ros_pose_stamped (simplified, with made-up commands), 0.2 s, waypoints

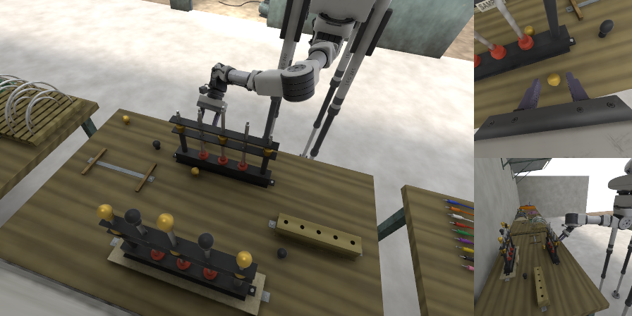R 588 -373 887, 72 -5 -70, -8 -100 0, 51. Base. Camera 1213 -74 1556, -61 -15 -78, -31 95 5
pose: {position: {x: 0.5885, y: -0.3733, z: 0.8869}, orientation: {x: 0.920, y: -0.035, z: 0.389, w: 0.014}}
gripper: {position: 0.0508}
base: {forward: 0.0000, left: 0.0000, turn_left: 0.000}

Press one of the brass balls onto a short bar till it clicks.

pose: {position: {x: 0.6029, y: -0.3733, z: 0.8604}, orientation: {x: 0.920, y: -0.036, z: 0.389, w: 0.014}}
gripper: {position: 0.0514}
base: {forward: 0.0000, left: -0.0001, turn_left: 0.000}
